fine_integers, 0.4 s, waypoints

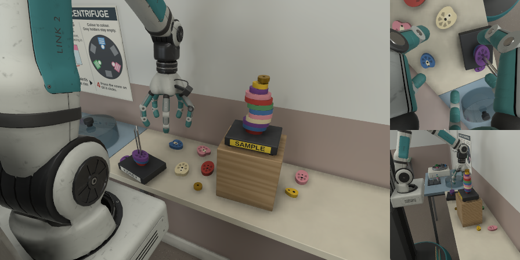R 460 82 174, -12 3 -99, -21 98 5, 111, tips 0 -67 147, 59 -19 147, 36 50 147, -36 50 147, -57 -18 147. Camera -78 -296 523, 76 40 -51, 45 -89 -3
46009,8191,17381,3219,-30093,-614,11089,0,-6724,14719,5859,-1880,14701,3630,4972,14695,-3635,4966,14693,-5732,-1849,14672

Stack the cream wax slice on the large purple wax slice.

45784,6328,14761,4712,-30253,-326,7968,0,-5374,14720,4174,-1390,14704,2557,3529,14698,-2562,3523,14696,-4312,-1445,14673
